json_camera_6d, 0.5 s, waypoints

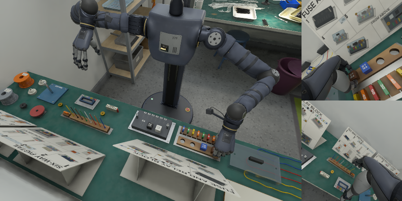R -279 -192 752, 2 62 79, -37 73 -57, 96, tips 15 -12 123, 21 106 124, 4 106 125, -13 107 122, -28 104 102. L 309 239 764, 1 61 79, 37 -73 57, 14, tips 15 -26 124, 16 -67 126, 6 -44 74, -10 -40 66, -21 -39 60. Base. Camera 796, -2 -62 -79
{"right": {"position": [-0.279, -0.192, 0.752], "rotation": [0.929, 0.282, -0.239, -0.369, 0.735, -0.569], "gripper": 0.096, "thumb": [0.015, -0.012, 0.123], "index": [0.021, 0.106, 0.124], "middle": [0.004, 0.106, 0.125], "ring": [-0.013, 0.107, 0.122], "little": [-0.028, 0.104, 0.102]}, "left": {"position": [0.309, 0.239, 0.764], "rotation": [-0.927, -0.288, 0.240, 0.375, -0.734, 0.566], "gripper": 0.014, "thumb": [0.015, -0.026, 0.124], "index": [0.016, -0.067, 0.126], "middle": [0.006, -0.044, 0.074], "ring": [-0.010, -0.040, 0.066], "little": [-0.021, -0.039, 0.060]}, "base": [0.000, 0.000, 0.000]}

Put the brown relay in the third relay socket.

{"right": {"position": [-0.279, -0.192, 0.752], "rotation": [0.929, 0.282, -0.238, -0.369, 0.736, -0.567], "gripper": 0.096, "thumb": [0.015, -0.012, 0.123], "index": [0.021, 0.106, 0.124], "middle": [0.004, 0.106, 0.125], "ring": [-0.013, 0.107, 0.122], "little": [-0.028, 0.104, 0.102]}, "left": {"position": [0.308, 0.212, 0.729], "rotation": [-0.927, -0.288, 0.240, 0.374, -0.734, 0.566], "gripper": 0.000, "thumb": [0.016, -0.044, 0.119], "index": [0.018, -0.049, 0.120], "middle": [0.006, -0.044, 0.069], "ring": [-0.010, -0.040, 0.061], "little": [-0.020, -0.040, 0.055]}, "base": [0.000, 0.000, 0.001]}
